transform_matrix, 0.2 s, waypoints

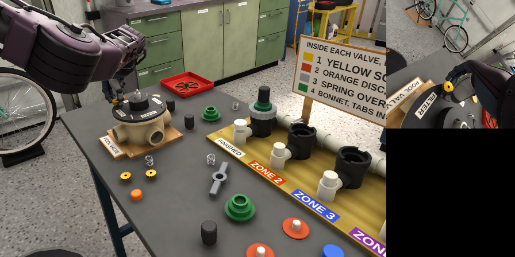R 416 -170 115, 0 0 -100, 10 100 0, 26, tips 13 18 105, 20 57 106, 5 57 105, -8 35 47, -18 35 43. Base. Camera -13 -812 471, 65 55 -53, 62 -78 -5
matrix: -0.995 0.099 -0.003 0.416 0.099 0.995 -0.002 -0.170 0.002 -0.002 -1.000 0.115; gripper: 0.026; thumb: 0.013 0.018 0.105; index: 0.020 0.057 0.106; middle: 0.005 0.057 0.105; ring: -0.008 0.035 0.047; little: -0.018 0.035 0.043
base: 0.000 0.000 0.000

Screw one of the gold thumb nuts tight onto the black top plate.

matrix: -0.995 0.098 -0.002 0.416 0.098 0.995 -0.001 -0.170 0.002 -0.001 -1.000 0.115; gripper: 0.039; thumb: 0.013 0.013 0.104; index: 0.020 0.064 0.105; middle: 0.005 0.064 0.105; ring: -0.008 0.034 0.052; little: -0.018 0.033 0.047
